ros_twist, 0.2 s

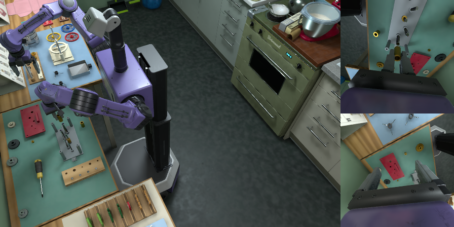R 470 -310 261, 0 0 -100, -97 26 0, 94. L 403 -41 157, 0 -10 -99, 100 9 -1, 19. Base. Camera 289 987 1309, -28 -54 -79, -90 44 1

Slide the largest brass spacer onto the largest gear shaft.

right_twist: {linear: {x: 0.000, y: 0.000, z: 0.000}, angular: {x: 0.00, y: 0.00, z: 0.00}}
right_gripper: {position: 0.094}
left_twist: {linear: {x: -0.001, y: 0.011, z: -0.054}, angular: {x: 0.00, y: 0.00, z: 0.00}}
left_gripper: {position: 0.000}
cmd_vel: {linear: {x: 0.000, y: 0.000}, angular: {z: 0.00}}
